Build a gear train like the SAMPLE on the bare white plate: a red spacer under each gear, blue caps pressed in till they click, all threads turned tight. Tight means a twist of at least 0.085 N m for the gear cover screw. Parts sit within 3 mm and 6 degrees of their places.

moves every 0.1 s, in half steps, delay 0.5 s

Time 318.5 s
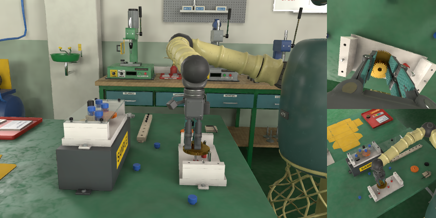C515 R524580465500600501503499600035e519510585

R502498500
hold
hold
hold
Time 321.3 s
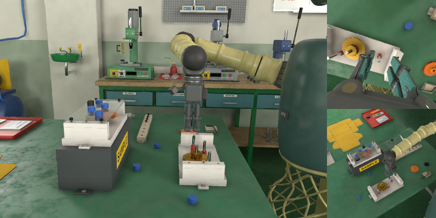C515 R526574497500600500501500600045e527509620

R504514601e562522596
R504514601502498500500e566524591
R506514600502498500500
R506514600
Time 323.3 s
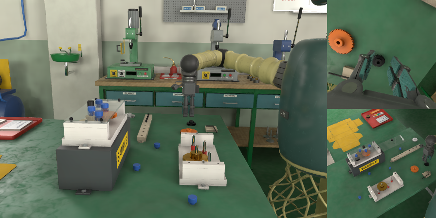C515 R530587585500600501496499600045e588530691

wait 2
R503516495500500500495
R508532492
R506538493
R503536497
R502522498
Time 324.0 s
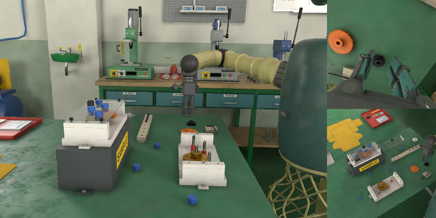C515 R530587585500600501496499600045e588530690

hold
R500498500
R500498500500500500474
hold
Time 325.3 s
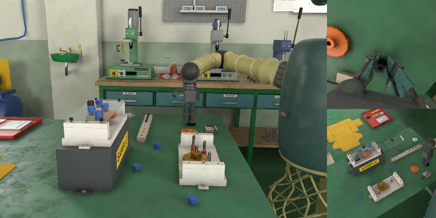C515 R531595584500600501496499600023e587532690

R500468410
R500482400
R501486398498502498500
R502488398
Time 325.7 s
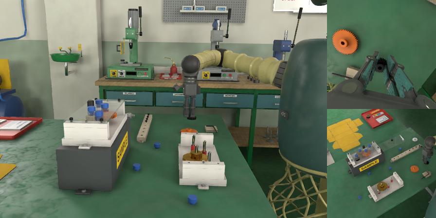C515 R531583579500600501496499600023e583528688

R502488398498502500500e420474418
R501488398e424478417
R501488398500502502500e428476412
R502488398e432476409
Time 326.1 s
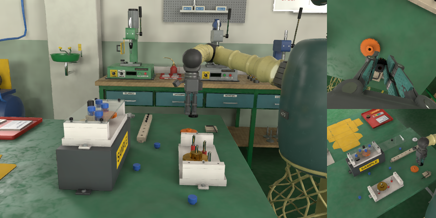C515 R531579561500600501497499600023e568522678

R502488398498502500500
R500490400498502500500
R500488400498502500500
R501488398e454484404
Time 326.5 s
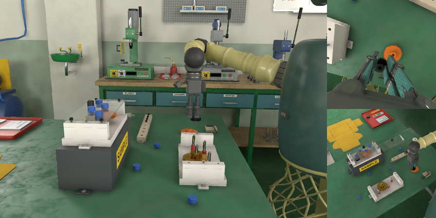C515 R532576539500600501499499600023e550515660

R501488398498502502500e458488402
R500488400e465486402
R502488400500502500500e469486401
R502488400500502500500
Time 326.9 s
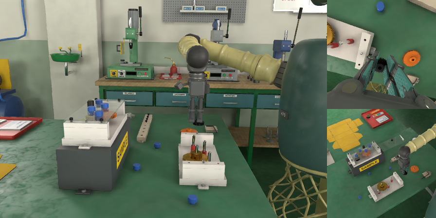C515 R532574516500600501500499600023e536510638

R500490400
R500488400498502502500
R500488400
R500490402498502500500
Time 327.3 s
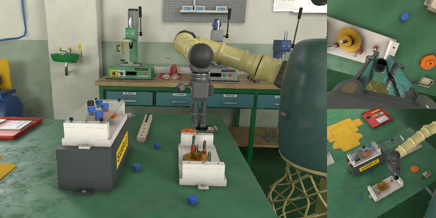C515 R532571494500600501502499600023e527506616

R500496408
R501508431500502502500e495510433
R501518457e495516458
R498514481e497508485
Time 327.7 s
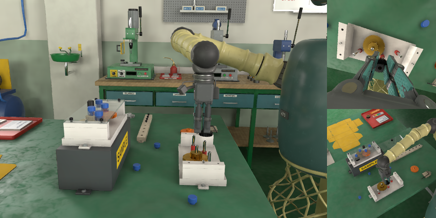C515 R533569468500600501503499600023e521502587

hold
hold
hold
R500510500
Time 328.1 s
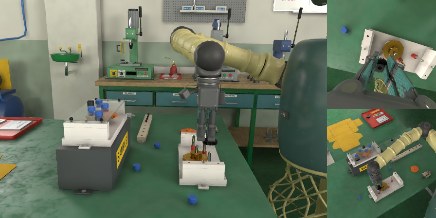C515 R533570453500600501505499600023e521502573

R502520500
R502520500
R502516500
R502518500
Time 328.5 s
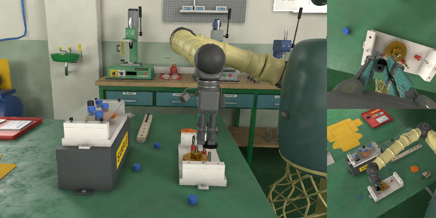C515 R533571452500600501505499600023e520504571

R500524500
R500530500
R500534500
R502536500
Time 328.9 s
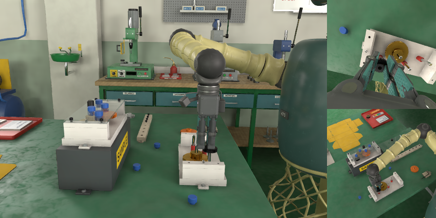C515 R533575452500600501505499600023e520505571

R502534500
R500526500
R500518500
hold
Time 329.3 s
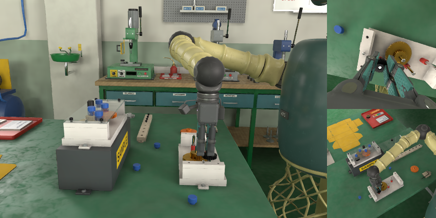C515 R533581452500600501505499600023e519508570

hold
hold
R500500500500500500511
hold
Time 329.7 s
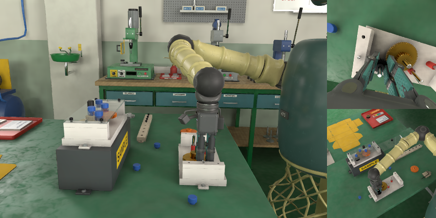C515 R533588452500600501505499600023e518512570

hold
hold
hold
hold
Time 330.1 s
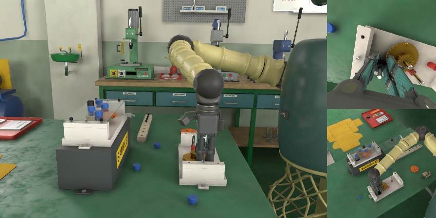C515 R533588452500600501505499600024e518512570

R500478500
R500456502500500500512
R501440515
R499436533500504500500
R495452560500510500500
R495476585500514498500e507492588
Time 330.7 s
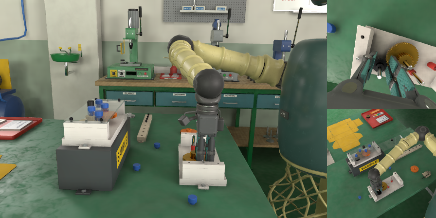C515 R533588452500600501505499600034e518512570

R493494597500516498500e509500598
R492502601500516498500e512502601
R494506601502514500500e516504600
R494508599502514500500
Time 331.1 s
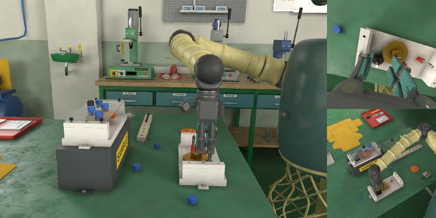C515 R533575457499600500507500600046e520504579

R494506599500516498500
R494506601500516498500
R494508601502516500500
R492506599502514500500e538512595
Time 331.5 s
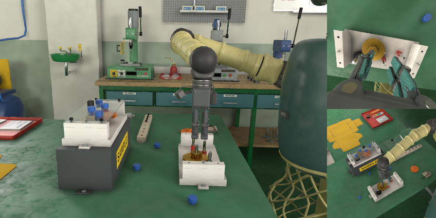C515 R531573476500600500517500598046e522504595

R492506599502514498500e542516596
R494506601502516498500e547516593
R494506599502516500500
R495506597502514500500
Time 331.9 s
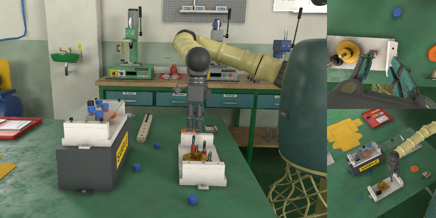C515 R530575498500600499529500596046e528505618

R495506597502514498500
R492508599500516498500e565524584
R493518593500514500500e563530576
R496528583502514500500e555532564
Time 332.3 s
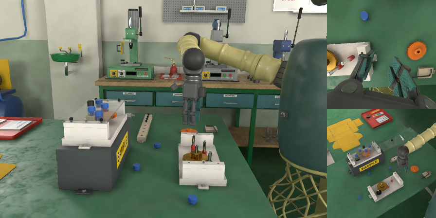C515 R528576521500600500540500592046e537508640

R496536552
R499540522
R499526506
hold
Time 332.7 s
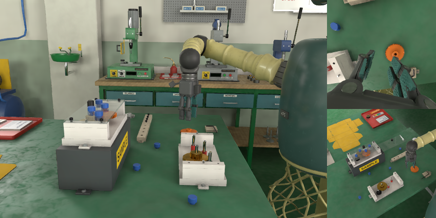C515 R527578542500600500550500587046e551512660

hold
hold
R503516495500500500494
R506532493
